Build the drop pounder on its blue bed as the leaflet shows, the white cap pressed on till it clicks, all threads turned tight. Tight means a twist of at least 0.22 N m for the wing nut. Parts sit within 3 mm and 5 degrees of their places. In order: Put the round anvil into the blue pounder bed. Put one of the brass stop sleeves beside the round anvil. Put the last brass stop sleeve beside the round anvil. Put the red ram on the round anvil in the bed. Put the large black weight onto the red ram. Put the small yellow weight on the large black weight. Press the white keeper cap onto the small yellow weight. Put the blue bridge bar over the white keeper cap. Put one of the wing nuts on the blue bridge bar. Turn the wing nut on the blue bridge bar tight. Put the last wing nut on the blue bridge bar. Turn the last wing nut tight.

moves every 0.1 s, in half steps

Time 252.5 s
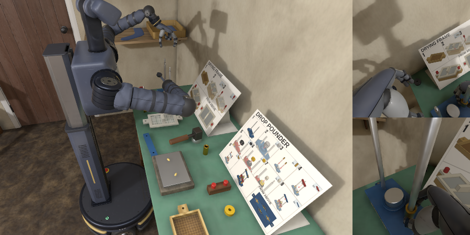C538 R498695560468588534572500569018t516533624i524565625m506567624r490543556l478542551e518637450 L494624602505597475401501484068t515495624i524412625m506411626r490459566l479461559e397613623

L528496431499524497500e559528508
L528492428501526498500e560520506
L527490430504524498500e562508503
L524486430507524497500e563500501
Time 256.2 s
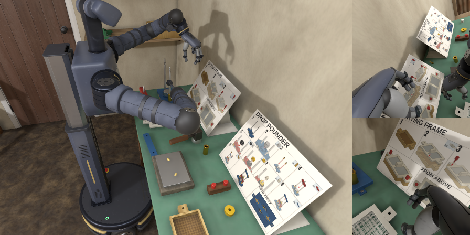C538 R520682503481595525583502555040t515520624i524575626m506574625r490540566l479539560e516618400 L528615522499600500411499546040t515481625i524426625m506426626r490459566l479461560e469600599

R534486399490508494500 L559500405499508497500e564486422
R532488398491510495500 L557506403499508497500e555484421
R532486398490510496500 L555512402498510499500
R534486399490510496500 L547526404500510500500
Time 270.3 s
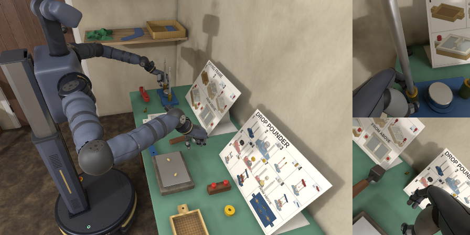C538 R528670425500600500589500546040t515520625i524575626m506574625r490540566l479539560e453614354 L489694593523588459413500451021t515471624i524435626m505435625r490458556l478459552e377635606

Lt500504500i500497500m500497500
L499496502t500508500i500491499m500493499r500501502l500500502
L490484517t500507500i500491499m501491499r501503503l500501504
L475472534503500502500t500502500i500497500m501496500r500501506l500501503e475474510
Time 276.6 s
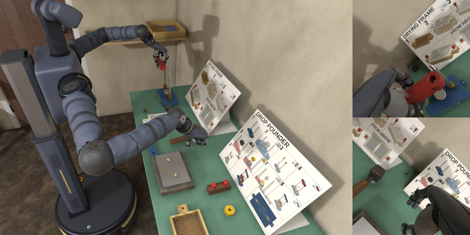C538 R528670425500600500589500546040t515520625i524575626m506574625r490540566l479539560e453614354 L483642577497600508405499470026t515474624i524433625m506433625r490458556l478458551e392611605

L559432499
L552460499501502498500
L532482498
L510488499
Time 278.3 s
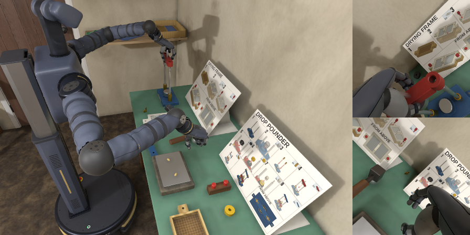C538 R528670425500600500589500546040t515520624i524575626m506574625r490540566l479539560e453614354 L494637577498600508404500472026t515474624i524433626m506433625r490458556l478458551e401609601

L497530498e496512502
L497526498e492514505
L498528496e496514502
L499532497e497516501
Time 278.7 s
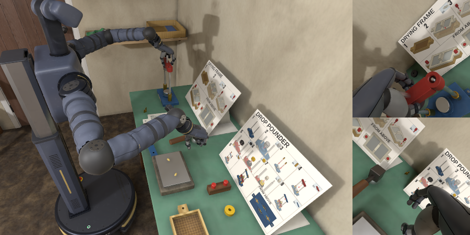C538 R528670425500600500589500546040t515520625i524575626m506574625r490540566l479539560e453614354 L494645577498600508404500472026t515474624i524433626m506433625r490458556l478458551e400613602

L498544496e497520501
L498560496e494528501
L497576498e492532502
L497586498e493536500
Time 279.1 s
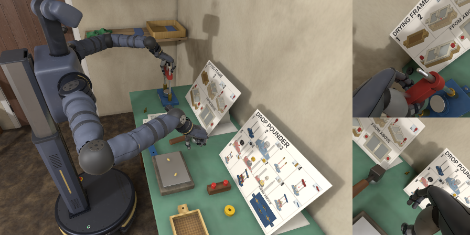C538 R528670425500600500589500546040t515520625i524575626m506574625r490540566l479539560e453614354 L494660577497600508404500472026t515474624i524433626m506433625r490458556l478458551e399619602

L499586497e495542497
L498582496e496540495
L498572496e499532494
L498552496e498524496
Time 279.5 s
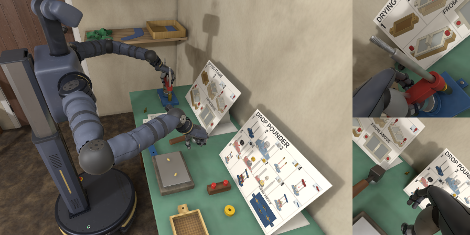C538 R528670425500600500589500546040t515520625i524575626m506574625r490540566l479539560e453613354 L494680577497600508404500472026t515474624i524433626m506433625r490458556l478458551e398628601

L498530496e499516497
L499506497e501506498
L497496498500502500500e500498500
Le500498500
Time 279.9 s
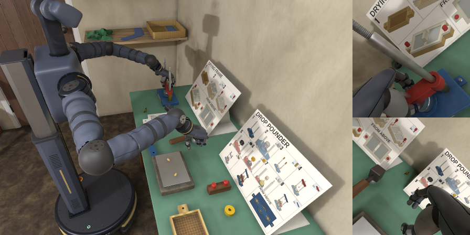C538 R528670425500600500589500546040t515520625i524575626m506574625r490540566l479539560e453614354 L494685577498600508404500472026t515474624i524433626m506433625r490458556l478458551e398630600

Lt503466486
L497502498t502474491i498514495m500513494
L498500499t500491498i499505499m500505499
L498498499t500501500i500499500m500499500
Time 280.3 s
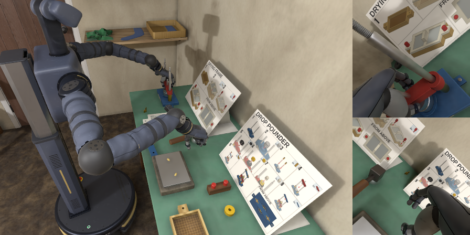C538 R528670425500600500589500546040t515520625i524575626m506574625r490540566l479539560e453613354 L494685577498600508404500473027t515474624i524433625m506433625r490458556l478458551e398630600

L498498499t500502500i500498500m500498500
L498498499t500503500i500497500m500497500
Lt500503500i500496500m500496500
L498494499t500505500i500495500m500495500r500500503l500501503
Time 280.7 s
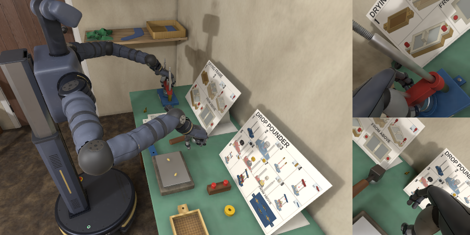C538 R528670425500600500589500546040t515520625i524575626m506574625r490540566l479539560e453613354 L494684576498600508404500473035t515478624i524428626m506428625r490458556l478458551e398630600

L497474501t500511500i500489500m500488500r500501504
L499448502500504500500t500517500i500483500m500482500r500503504l501502506
L500420500500512500500m500487500r500501505l500501503e499458509
L499402502503518499500r500501505l500500503e495446511
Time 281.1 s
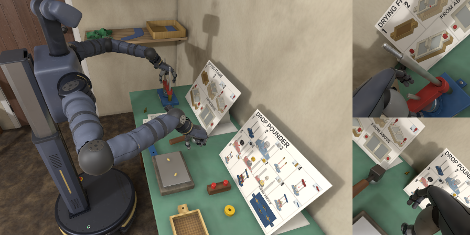C538 R528670425500600500589500546040t515520625i524575626m506574625r490540566l479539560e453614354 L494671576498600509402500479068t515495624i524411626m506411626r490460562l478460556e398625602

L498394508504522500500r500500504l500500502
L496396518504524500500
L494414548502528501500r500500501l501500501
L491438576502530501500r500500501l501500501
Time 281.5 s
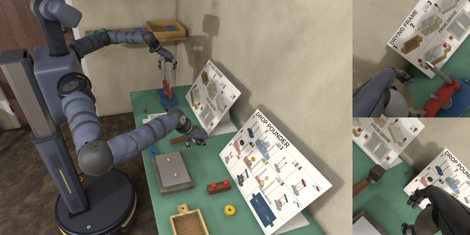C538 R528670425500600500589500546040t515520625i524575626m506574625r490540566l479539560e453614354 L493652583500599512400500498071t515496624i524411626m506411626r490460565l478460558e394616604

L487470598503528499500t500499500
L486496607503524499500l500501501
L486522607504524500500
L488538600504526500500
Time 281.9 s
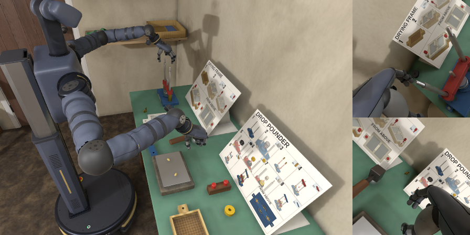C538 R528670425500600500589500546040t515520624i524575626m506574625r490540566l479539560e453614354 L490652606503599514401500517070t515496624i524411626m506411626r490460566l478461559e388616606

L490558590504524500500
L489566580506522499500
L491564565504520498500e499522497
L494552548503516499500
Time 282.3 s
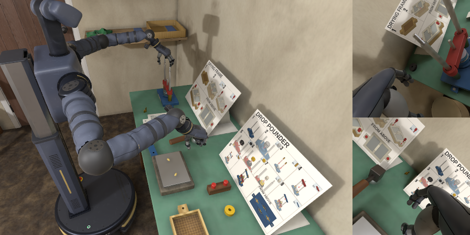C538 R528670425500600500589500546040t515520625i524575626m506574625r490540566l479539560e453614354 L489665622506599516405501532070t515496624i524411626m506411626r490460566l478461559e387622606

L496528526
L499508506
hold
hold
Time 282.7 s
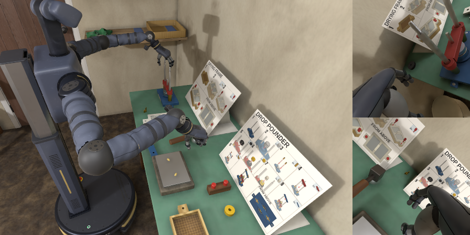C538 R528670425500600500589500546040t515520625i524575626m506574625r490540566l479539560e453614354 L488667624506599516406500534070t515496624i524411626m506411626r490460566l478461559e388623606

L500500500
hold
L502500501
L502500501500502500500
L502500501
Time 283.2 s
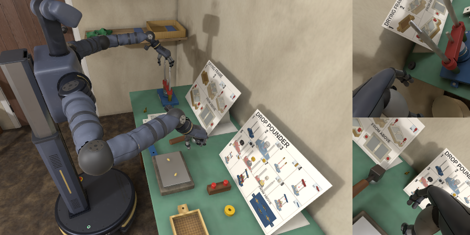C538 R528670425500600500589500546040t515520624i524575626m506574625r490540566l479539560e453614354 L489668624506599516406500534070t515496624i524411626m506411626r490460566l478461559e388623606

hold
hold
B501500499
B508500494
B522500483
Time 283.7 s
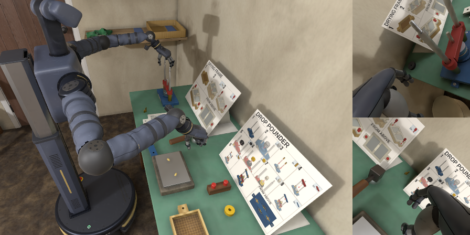C538 R528670425500600500589500546040t515520625i524575626m506574625r490540566l479539560e453614354 L489668624506598516406500535070t515496624i524411626m506411626r490460566l478461559e390623606

B538499470
R509506501 B549498459
L513508498 B555497456
B556497457
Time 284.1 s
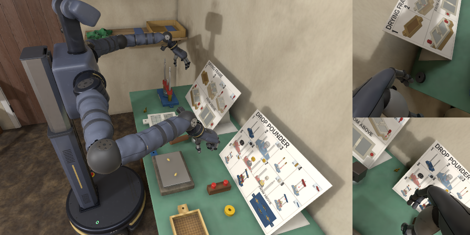C538 R542670418500600500593500536040t515520625i524575626m506574625r490540566l479539560e459614355 L523668620508599515410500544070t515496624i524411626m506411626r490460566l478461559e421623612

B551498461
B540498469
L494496501 B526499479
hold
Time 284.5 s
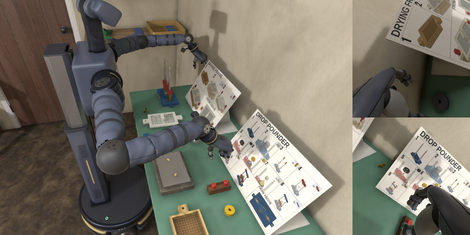C538 R552671410500600500596500528040t515520624i524575626m506574625r490540566l479539560e463614355 L551669613508599515414500552070t515496624i524410626m506411626r490460566l478461559e450623614

R493496500 L490494501
hold
L496498502
hold
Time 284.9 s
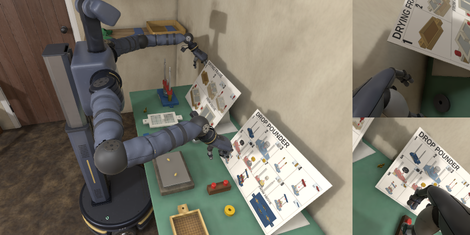C538 R551670409501600500596499527040t515520624i524575626m506574625r490540566l479539560e464614355 L552667613509598515415500552070t515496624i524410626m506411626r490460566l478461559e450623614

R504502500
hold
hold
hold
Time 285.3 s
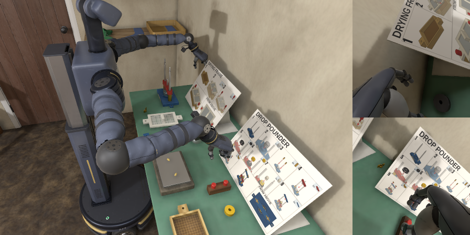C538 R552670410500600500596500527040t515520625i524575626m506574625r490540566l479539560e464614355 L552668613509599515415500552070t515496624i524410626m506411626r490460566l478461559e450623614

hold
L500528500
L497558501
L494584501
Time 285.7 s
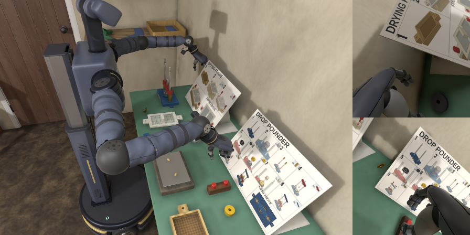C538 R552670410500600500596500527040t515520625i524575626m506574625r490540566l479539560e464614355 L552674613509599515415500552070t515496624i524410626m506411626r490460566l478461559e450626614

L493594503
L494586501
L497564501500498500500
L498534499
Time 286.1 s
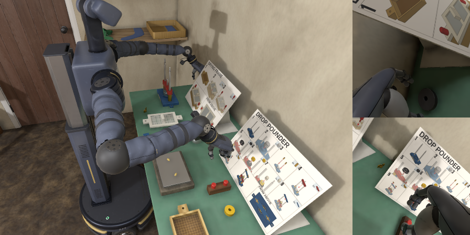C538 R552670410500600500596500527040t515520625i524575626m506574625r490540566l479539560e464614355 L551690613509599514415500552070t515496624i524410626m506411626r490460566l478461559e450633612

hold
L499500502
hold
L500504500
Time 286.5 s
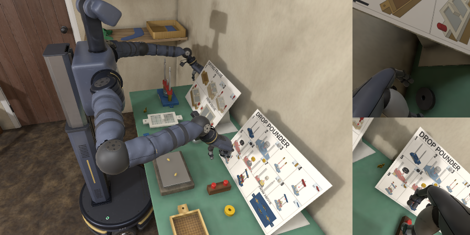C538 R552670410500600500596500527040t515520624i524575626m506574625r490540566l479539560e464614355 L551693613509599515414500551070t515496624i524410626m506411626r490460566l478461559e450634612

L500524500
L500544500501502498500t500495500i500503500m500504500e509512494
L501550498t500494500m500505500e508516491
L502544501i500503500m500505500
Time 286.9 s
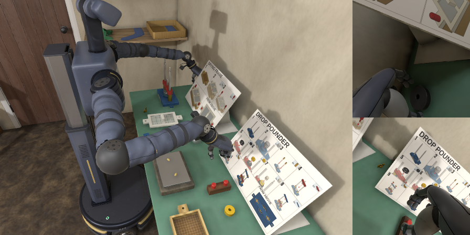C538 R552670410500600500596500527040t515520625i524575626m506574625r490540566l479539560e464614355 L551700613509598515415500552063t515492624i524413626m506414626r490460566l478461559e451637610

L500528500t500495500i500504500m500505500
L500510500t500495500m500505500
Li500504500m500505500
Lt500501500i500504500m500505500
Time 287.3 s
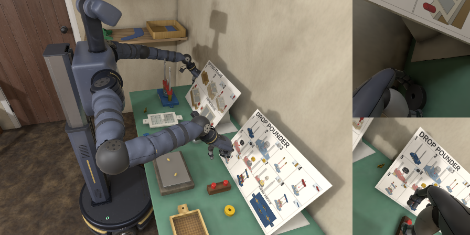C538 R552670410500600500596500527040t515520624i524575626m506574625r490540566l479539560e464614355 L551704613510598515415500552055t515488624i524416626m506419626r490460566l478461559e451639609

Li500504500m500506500
Li500505500m500501500
hold
Li500505499
Li500505499
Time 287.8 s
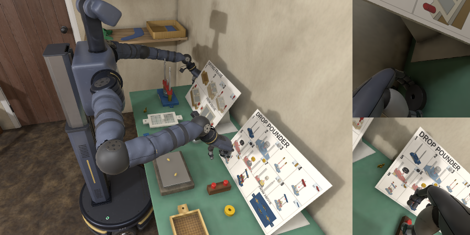C538 R552670410500600500596500527040t515520624i524575626m506574625r490540566l479539560e464614355 L551704613510598515415501552053t515490624i524421626m506422626r490460566l478461559e451639609

Lt501496500i500502500m500503499
Lt501487499i499504500m500506498r500500498l501500499
Lt501480498i499508499m500509498r500500497l501500497
Lt501479497i499510498m500510497r500500497
Lt501479497i499512498m500511497r500500497l501500497
Lr500500497
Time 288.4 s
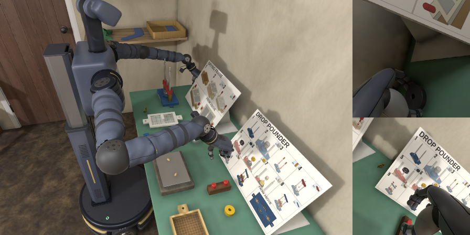C538 R552670410500600500596500527040t515520625i524575626m506574625r490540566l479539560e464614355 L551704613510598515415500552049t515487624i524422625m506423625r490460563l479461556e451639609

Lr500500497l501499498
Lr500500497l500500498
hold
L500498500r500499497l500500498
L500482500
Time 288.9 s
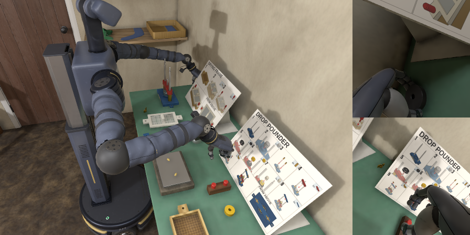C538 R552670410500600500596500527040t515520624i524575626m506574625r490540566l479539560e464614355 L551704613509598515415500552049t515487624i524423625m506424625r490460558l479461553e451638609

L498462499
L488434493500498500500r500499499l500499499
L473418483500496500500
L453420469500494500500
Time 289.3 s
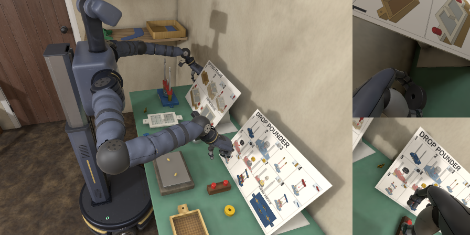C538 R552670410500600500596500527040t515520625i524575626m506574625r490540566l479539560e464614355 L547690611509598516414500550049t515487624i524423625m506424625r490459557l479460551e446633614

L435432458500492500500r499499499l500499499
L426438452500490500500
L426438452500490500500e431460528
L426438452499490502500
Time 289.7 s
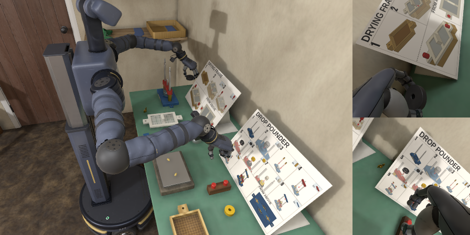C538 R552670410500600500596500527040t515520625i524575626m506574625r490540566l479539560e464613355 L531677601508598517410500544049t515487624i524423625m506424625r490458556l478459551e431625621

L426438452499490502500
L427438451499492502500
L429438452497492501500
L426438452497490501500
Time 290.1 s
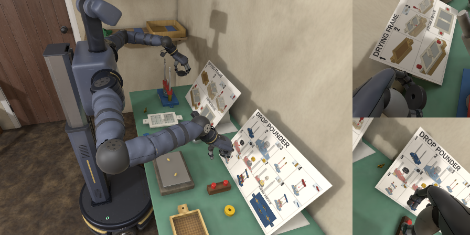C538 R552670410500600500596500527040t515520625i524575626m506574625r490540566l479539560e464613355 L516664591507598516407501538049t515487624i524423625m506424625r490458556l478459551e418619624

L424444451499490502500
L421466449500490500500
L419492448500488500500
L431518455499490502500
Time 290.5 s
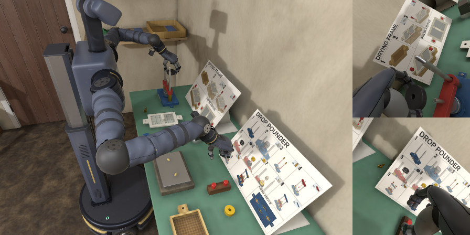C538 R552670410500600500596500527040t515520624i524575626m506574625r490540566l479539560e464613355 L499659580506598517405501530049t515487624i524423625m506424625r490458556l478459551e407616625

L450530467499494502500
L474522482499496502500
L493508493
hold
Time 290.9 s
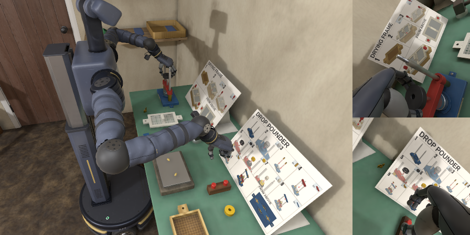C538 R552670410500600500596500527040t515520625i524575626m506574625r490540566l479539560e464613355 L494663577505598517404500528049t515487624i524423625m506424625r490458556l478459551e404616625

hold
L500510500
L501524498
L501530498
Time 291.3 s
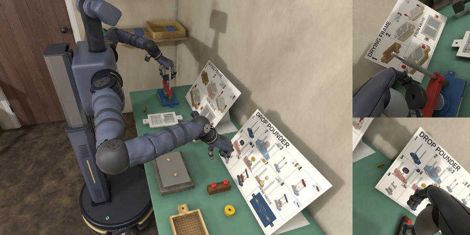C538 R552670410500600500596500527040t515520625i524575626m506574625r490540566l479539560e464613355 L494667577505598517404500528049t515487624i524423625m506424625r490458556l478459551e404616625

L501526498
L498526499
L498524499
L500524500
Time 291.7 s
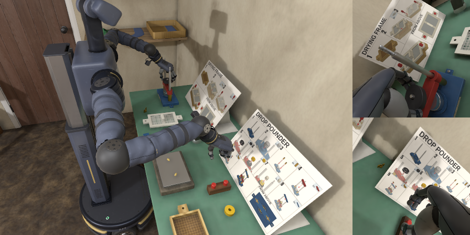C538 R552670410500600500596500527040t515520625i524575626m506574625r490540566l479539560e464613355 L494673577505598517404500528049t515487624i524423625m506424625r490458556l478459551e404618625

L500524500
L498526499
L498524499
hold
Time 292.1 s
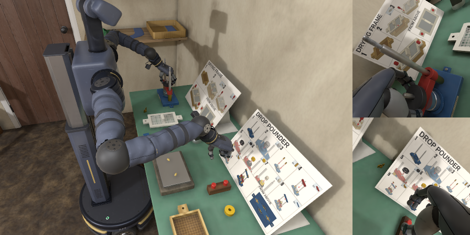C538 R552670410500600500596500527040t515520625i524575626m506574625r490540566l479539560e464613355 L494678577505598517404500528049t515487624i524423625m506424625r490458556l478459551e405619625

L500502500
hold
hold
R506502478497512501500t500496500i500503500m500504500 Lt501484498i499508499m500508499r500499500
R512506458494524501500t500493500i500507500m500507500 Lt500495500i500503500m500503500
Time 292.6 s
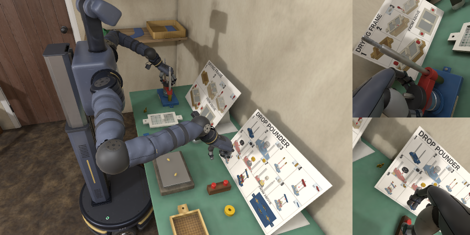C538 R552670408500600499597500524041t515519625i524575626m506575625r490540566l479539560e464613355 L494678577505598517404500528049t515487624i524423625m506424625r490458556l478459551e405619625

R515516446494530501500 Lt500501500i500499500m500499500r500501500
R516526444493532500500t500496500 Lt500502500i500498500m500498500r500501500
R514532443493532500500 L499500502t500503500i500497500m500497500
R516534444493532500500 L499494502t500504500i500496500m500496500
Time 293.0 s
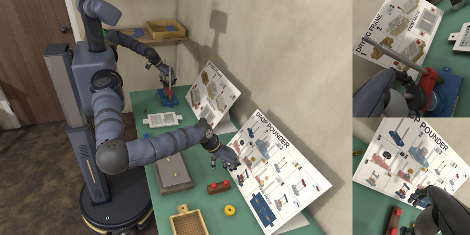C538 R555675396499600495600501501053t515513625i524581626m506581625r490540566l479539560e464613355 L494678577505598517404500528054t515490624i524420625m506421625r490458556l478459551e405619625

R516536444492534502500 L499472502t500507500i500491500m500490500r500500503l500501501
R516536444492534502500 L499446502t500505500m500491500r500501503l500502505
R516536444493532500500 L498420508497498501500r500501507l500501504
R516536444491532499500 L496404514494496501500l501501506
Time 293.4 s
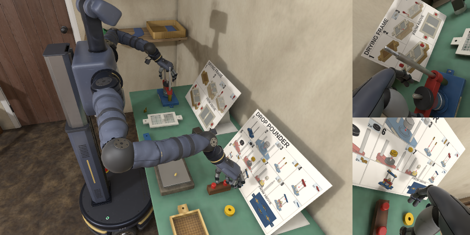C538 R558682385496599491598502479054t515513625i524581626m506581625r490540566l479539560e468613356 L494670577505599516404500528069t514496625i524412625m506412625r490459559l478460554e403617625

R515536446491534499500 L494394517494496501500m500499500r500500504
R515536446492534502500 L494396522493496503500r500500502l501500504
R516532451493530500500 L487410541493494503500r500500502l500500502
R512526461493524500500 L478436562491494504500
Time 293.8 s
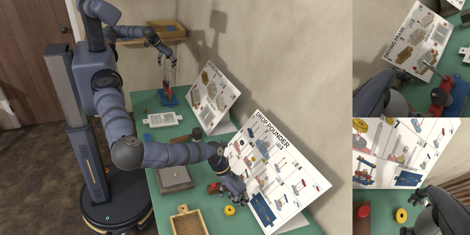C538 R561690373492599487590501456054t515513625i524581626m506581625r490540566l479539560e474613359 L492648582504599512403501524070t514496624i524411625m506411625r490460565l479461559e399612624

R505514477496514500500 L472488577489494503500r500500501
L470538583492494502500
L471570581494496501500e438494483
R500500500500500500500e502496501 L475578576494496501500e451498484
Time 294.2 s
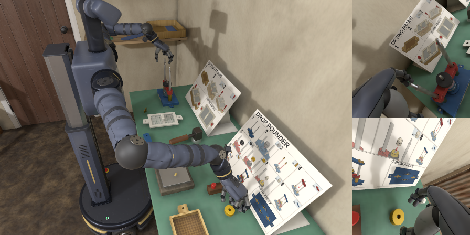C538 R562693369491598485586500449054t515513625i524581626m506581625r490540566l479539560e476614359 L486651600501600505402500520070t514496624i524411625m506411625r490460566l478461560e385609621

L476578574494496501500
L477576572494496501500
L478568562494496501500
L482550548
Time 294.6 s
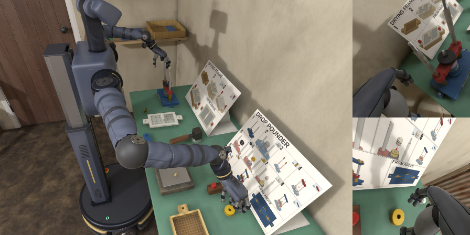C538 R562693369491598485586500448054t515513625i524581626m506581625r490540566l479539560e476613360 L481667615500600501401500517070t514496624i524411625m506411625r490460566l478461560e379608619

L489528526500498500500
L498508508
L500500500500500500500
hold
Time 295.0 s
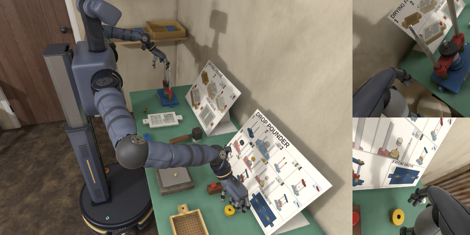C538 R562693369491598485586500448054t515513625i524581626m506581625r490540566l479539560e476613360 L480670618500600500401500516070t514496624i524411625m506411625r490460566l478461560e379608619

hold
R500522500
R502546501t500505500i500496500m500496500
R502554501t500506500i500495500m500495500
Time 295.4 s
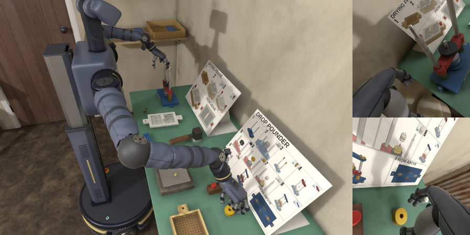C538 R562697369491598485586500448052t515513625i524581626m506580625r490540566l479539560e478614361 L480670618500600500401500516070t514496624i524411625m506411625r490460566l478461560e379608619

R500546500i500495500m500495500
R497528501t500505500i500494500m500495500
Rt500499500i500494500m500495500
R500500500i500494500m500495500
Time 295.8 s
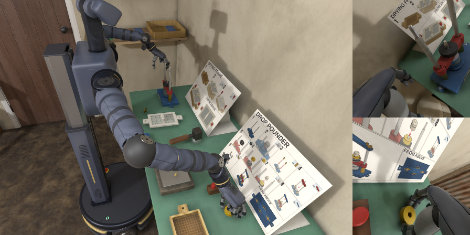C538 R562704369491598485586500448040t515519625i524573626m506573625r490540566l479539560e481615362 L480670618500600500401500516070t514496624i524411625m506411625r490460566l478461560e379608619

Ri500494500m500495500
Ri500494500m500495500
Ri500499500m500495500
Rm500495500
